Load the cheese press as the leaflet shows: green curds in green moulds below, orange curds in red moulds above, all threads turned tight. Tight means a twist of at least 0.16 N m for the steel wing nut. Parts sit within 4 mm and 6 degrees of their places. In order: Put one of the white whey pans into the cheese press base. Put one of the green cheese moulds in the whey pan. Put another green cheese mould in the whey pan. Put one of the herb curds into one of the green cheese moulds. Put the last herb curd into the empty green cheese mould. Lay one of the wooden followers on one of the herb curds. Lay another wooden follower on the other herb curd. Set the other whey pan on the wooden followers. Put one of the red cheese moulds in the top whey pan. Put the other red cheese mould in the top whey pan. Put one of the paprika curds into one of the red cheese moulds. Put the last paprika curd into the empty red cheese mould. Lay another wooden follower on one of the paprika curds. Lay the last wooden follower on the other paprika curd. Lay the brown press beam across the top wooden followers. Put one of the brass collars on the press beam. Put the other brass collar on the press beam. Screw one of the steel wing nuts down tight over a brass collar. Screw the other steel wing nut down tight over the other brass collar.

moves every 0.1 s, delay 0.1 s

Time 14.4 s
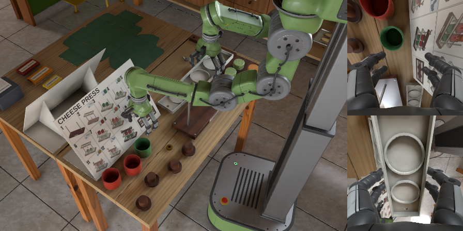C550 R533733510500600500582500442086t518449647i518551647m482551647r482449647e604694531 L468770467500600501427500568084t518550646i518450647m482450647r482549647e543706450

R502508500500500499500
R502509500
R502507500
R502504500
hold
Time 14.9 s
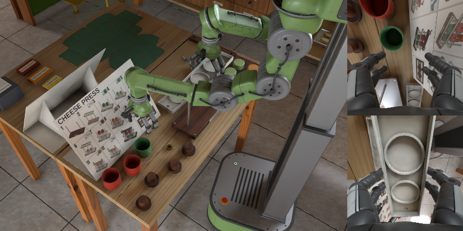C550 R534737510501600500581499442086t518449647i518551647m482551647r482449647e604696531 L468770467500600501427500568084t518550646i518450647m482450647r482549647e543706450

hold
R501504500
R501509500
R501511500
R501510500
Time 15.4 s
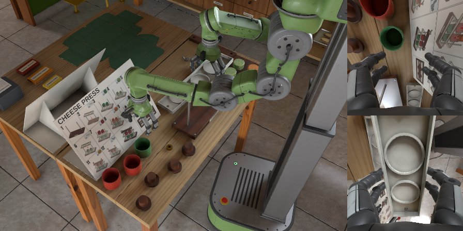C550 R534739510501600500582499442086t518449647i518551647m482551647r482449647e604698531 L468770467500600501427500568084t518550646i518450647m482450647r482549647e543706449

R501506500
R501502500
hold
hold
hold
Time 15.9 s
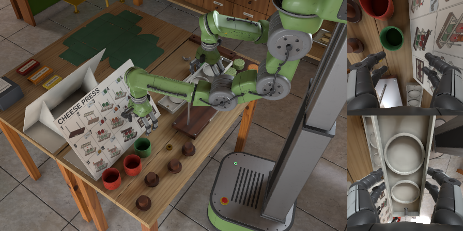C550 R533742510501600500581499442086t518449647i518551647m482551647r482449647e605699532 L468770467500600501427500568084t518550646i518450647m482450647r482549647e543706449

R501506500
R501516500
R501531500
R502545500
R501555500
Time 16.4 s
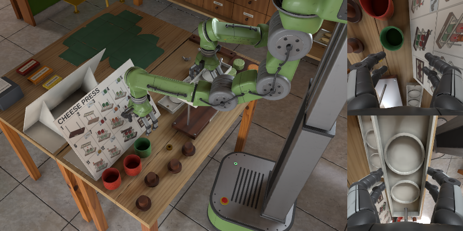C550 R533755510501600500581499442086t518449647i518551647m482551647r482449647e606705532 L468770467500600501427500568084t518550646i518450647m482450647r482549647e543706450

R501560500
R502557501
R502549501
R501536500
R501525500
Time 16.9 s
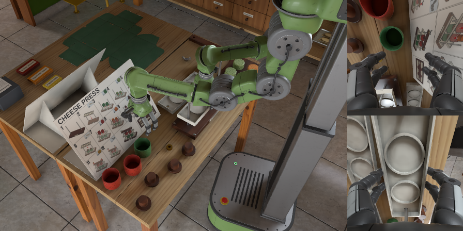C550 R533783510501600500581499442086t518449647i518551647m482551647r482449647e606713532 L468770467500600501427500568084t518550646i518450647m482450647r482549647e543706450

R502517500
R502513500t500514500i500476499m500476499r500525499
R501507500t500505500i500492500m500492500r500509500
R501503500t500499500i500501500m500501500r500499500
Rt500499500r500499500
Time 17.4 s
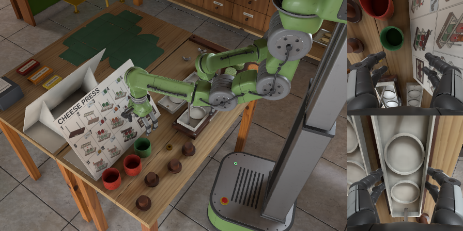C550 R533789510501600500581500442089t518447647i518552647m482552647r482447646e606715532 L468770467500600501427500568084t518550646i518450647m482450647r482549647e543706450

R501498500t500498500i500502500m500502500r500499500
R501492500t500498500i500502500m500502500r500498500
R500485501t500494500i500506500m500506500r500495500
R499476504t500493500i500507500m500507500r500493500
R497470510t500499500i500502500m500503500r500498500
R490468525500502500500t500500499i500501500r500499500
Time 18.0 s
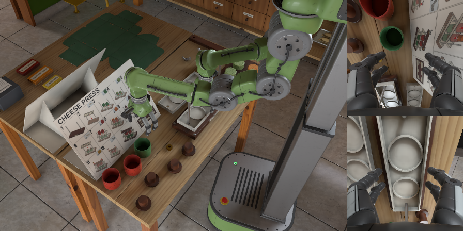C550 R533781511500600500582500442102t518440647i518558647m482558647r482441647e607713532 L468770467500600501427500568084t518550646i518450647m482450647r482549647e543706450

R485469540500503500500t500504500i500498500m500498500r500503500
R482473551500504500500t500505500i500498500m500498500r500503500
R483479557501506500500t500510501i500489501m500490501r500511501
R487485562501509500500t500503500i500496500m500496500r500504500
R491489563501510500500i500496500m500496500r500505500
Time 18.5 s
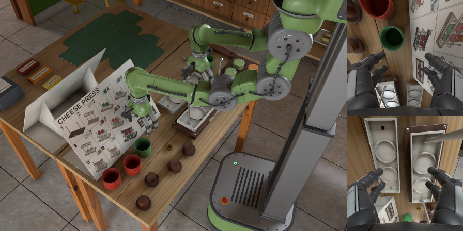C550 R524767535500600499577500436088t518449647i518553647m482553647r482447647e601710535 L468770467500600501427500568084t518550646i518450647m482450647r482549647e543706449

R493491564501511500500t500507500i500486500m500486500r500515500
R495492565501511500500t500500499i500497500m500497500r500504500
R495491565501511500500t500502500i500497500m500497500
R495490565501511500500t500501499i500500499m500500499r500499499e477497521
R495492565501511500500t500503500
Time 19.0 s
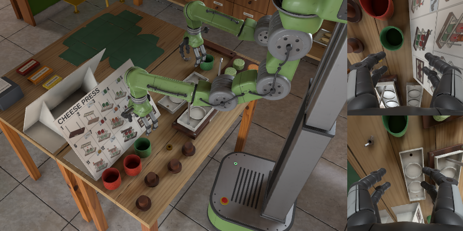C550 R521763566500600499564499423079t518450647i518546647m482546647r482455647e594708541 L468770467500600501427500568084t518550646i518450647m482450647r482549647e543706449

R495496564501511500500t500504500i500497500m500497500r500502500
R495502564502511500500i500496500m500496500r500504500
R495509563502511500500t500508500i500487499m500487499r500513499
R495516557501510500500t500501500i500500499m500499500r500501500
R496520546501508501500t500501500i500503500m500503500r500497500
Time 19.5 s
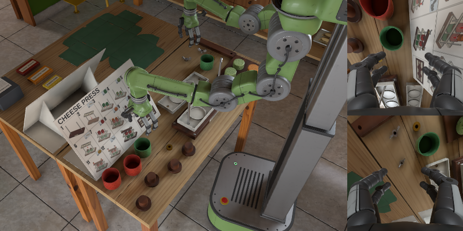C550 R518763600500600499547499412069t518456647i518541647m482541647r482459646e581704556 L468770468500600501427500568084t518550646i518450647m482450647r482549647e544707449

R498520529502506501500
R500516514
R501509504m500501500
hold
hold
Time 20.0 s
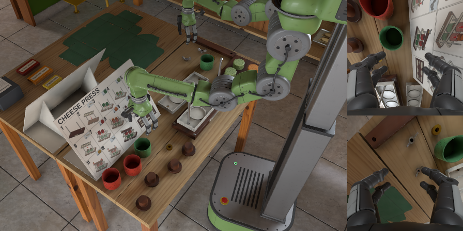C550 R516772614500600499539499408071t518457647i518543647m482543647r482457646e576702565 L468770468500600500427500568084t518550646i518450647m482450647r482549647e544707449

hold
hold
hold
hold
R500499498
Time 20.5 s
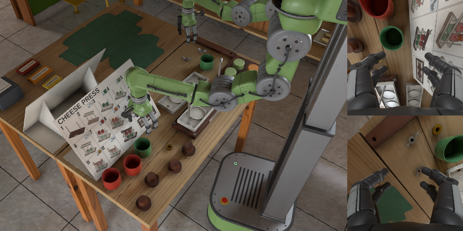C550 R516772614500600500539500408071t518457647i518543647m482543647r482456646e576703565 L468770468500600500427500568084t518550646i518450647m482450647r482549647e544707449

hold
hold
hold
R501500500 B498503498
B494513490
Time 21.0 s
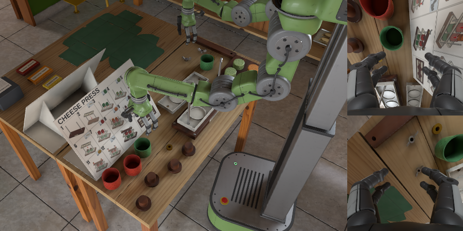C550 R516772614500600500539500408071t518457647i518543647m482543647r482456646e576703564 L468770468500600501427500568084t518550646i518450647m482450647r482549647e544707449

B488527480
B482539471
B478548464
B476553460
B476554460
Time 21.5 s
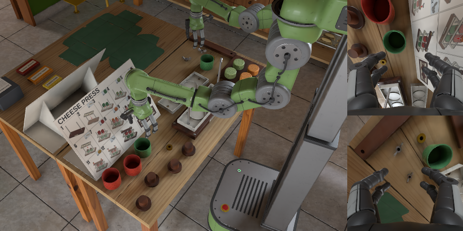C550 R531772603500600500530500405071t518457647i518543647m482543647r482456646e587703545 L469770462500600500433500575084t518550646i518450647m482450647r482549647e542707434

B478550463
B482541469
B487530477
B493516487
hold
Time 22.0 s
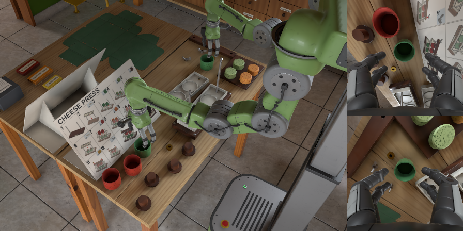C550 R546772587500600501519501402071t518457647i518543647m482543647r482456646e594703527 L468770454500600501442499582084t518550646i518450647m482450647r482549647e538707421

hold
hold
hold
hold
hold
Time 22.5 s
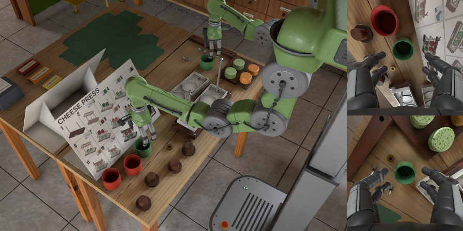C550 R547773588500600500519500402071t518457647i518543647m482543647r482456646e594703527 L469770455500600500443500582084t518550646i518450647m482450647r482549647e539707421

hold
hold
hold
hold
R497502499500501500500
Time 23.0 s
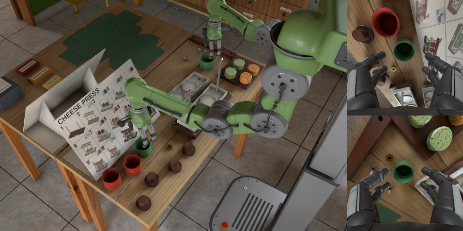C550 R546772588500600500519500402071t518457647i518543647m482543647r482456646e594703527 L469770454500600501443500582084t518550646i518450647m482450647r482549647e538707421

R493504497
R492505496500501500500
R493504497500502500500
R495502499
R499501499
